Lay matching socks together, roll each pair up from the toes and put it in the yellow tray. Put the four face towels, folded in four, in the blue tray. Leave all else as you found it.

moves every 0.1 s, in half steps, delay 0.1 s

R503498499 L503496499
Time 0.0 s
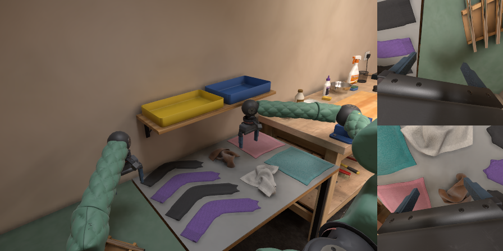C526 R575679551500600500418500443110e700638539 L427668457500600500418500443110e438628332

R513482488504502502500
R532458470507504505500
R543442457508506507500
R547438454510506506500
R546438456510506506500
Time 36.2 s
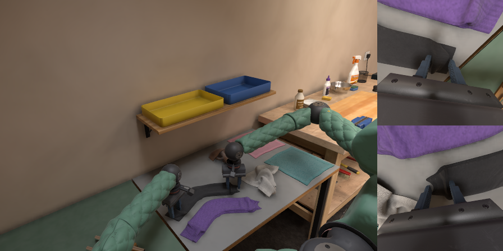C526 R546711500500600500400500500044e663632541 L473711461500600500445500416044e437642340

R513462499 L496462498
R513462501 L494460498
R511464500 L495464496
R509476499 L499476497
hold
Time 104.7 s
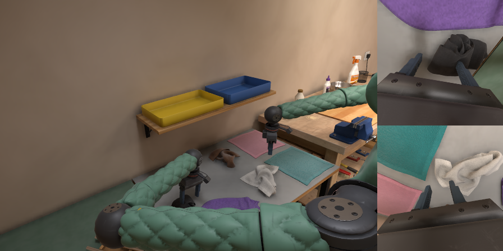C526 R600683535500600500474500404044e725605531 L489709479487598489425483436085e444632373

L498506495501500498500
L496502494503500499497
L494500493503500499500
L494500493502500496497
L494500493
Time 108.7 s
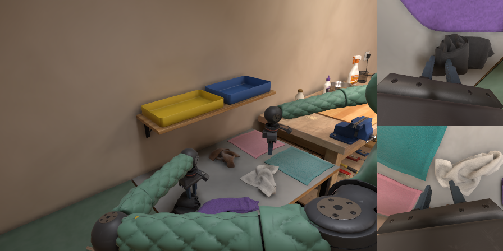C526 R600684535500600500474500404044e725605531 L492706483501600502427502432028e443634366

L492466493518496482500
L487472484522496479497
L476474475525494476500
L470476468525496476497
L472478469524496477500
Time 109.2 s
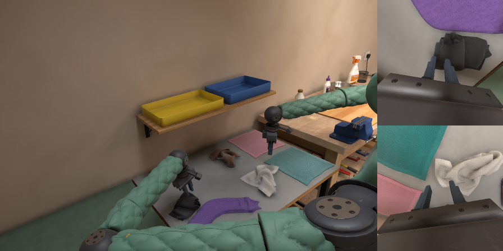C526 R600684535500600500474500404044e725605531 L489698480519596520433527431022e440634349

L482486482515496484497
hold
L502498501501500498497
hold
L503498497500500500497
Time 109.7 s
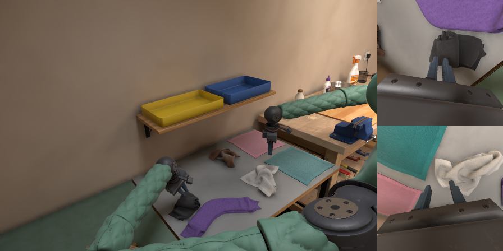C526 R600684535500600500474500404044e725605531 L485695476529591531438542434013e440635337

hold
L502498496499500502497
hold
L502498501499500502511
L507502505490500509500
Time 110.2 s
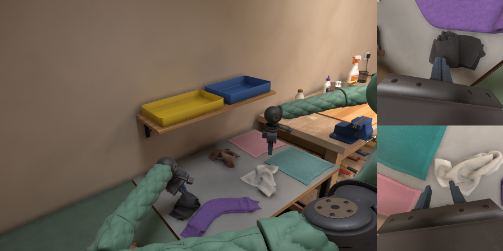C526 R600683535500600500474500404044e725605531 L485695476528591530438542434002e439635336

L514508508482500517521
L515510510478500521500
L514508512475500524512e504488586
L515508510475500524500e507488589
L515506510475500524512e511490591
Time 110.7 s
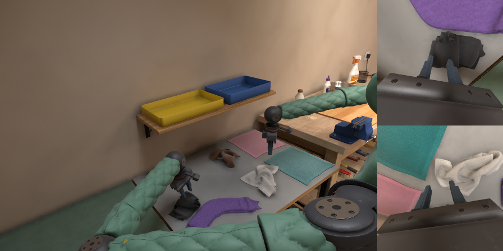C526 R600684535500600500474500404044e725605531 L488698478515598516433522429036e440633350

L514508508476500523500e513490590
L515506510476500523512e516492588
L513506510476500523500
L514506508476500523500
L509516504486500514500
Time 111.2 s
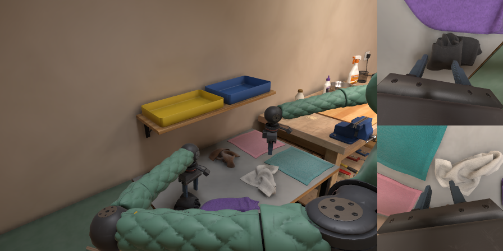C526 R600684535500600500474500404044e725605531 L491701481494600494432492427060e443630370

L504526500
L500532496
L499532497
L499530497
L501528498500500500496
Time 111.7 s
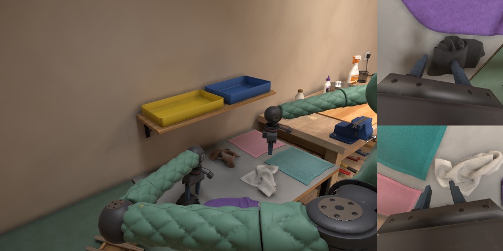C526 R600683535500600500474500404044e725605531 L493708482488599487433483428060e445632376

L499518497
L498506495502500501492
L497500492503500499500
L497500492503502499495
L494502493
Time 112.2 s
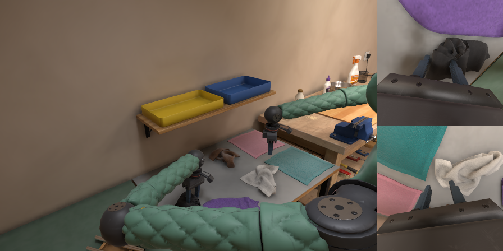C526 R600684535500600500474500404044e725605531 L492711482488598488433483428051e445634376

L496502494502500496495e500500500
L496502494
L496502494503500497495
L495502491
L495502491503500499495
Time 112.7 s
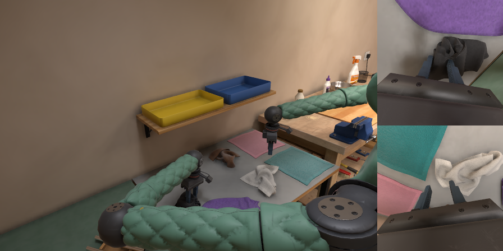C526 R600684535500600500474500404044e725605531 L491711481489599488432484428037e445633374

L495504491503500499500
L496504494503500497495
L495504491
L495504491503500499494
L495504491503500499500
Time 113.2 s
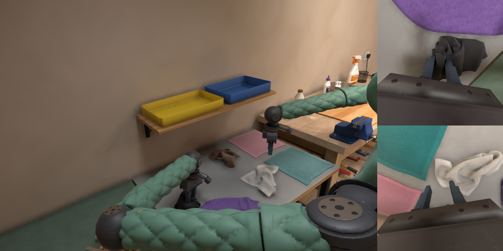C526 R600684535500600500474500404044e725605531 L490711480490599490432486428028e444633372

L496504494503500497495
L496504494
L497504492501500498495
L495504491501500498500
L495506491503500499495
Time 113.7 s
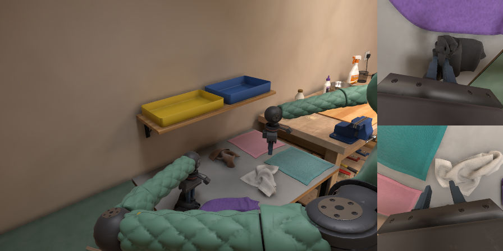C526 R600684535500600500474500404044e725605531 L489711479491599491432487428014e443633370

L495506491
L495504491503500499495
L495506491501500498495
L495506491
hold
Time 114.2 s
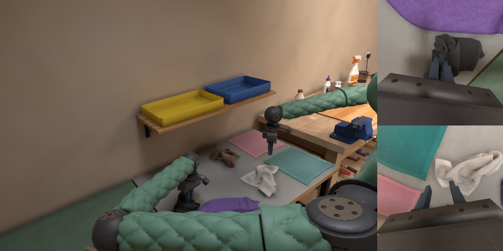C526 R600684535500600500474500404044e725605531 L488711478492599492432489428008e443633368

hold
hold
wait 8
L504492502507498494500
L509478506513496490500
L511470509516498487500
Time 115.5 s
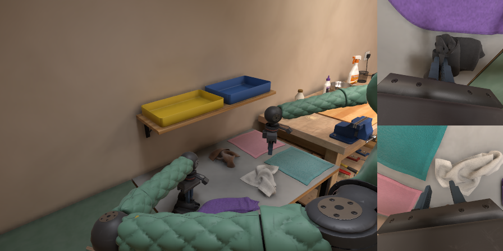C526 R600684535500600500474500404044e725605531 L489709478495600495432493427008e443634367

L510466508517498485500
L504466502518496483500
L498466495521496480500
L491466490524496479500e492502441
L490468487525496480500e493504437
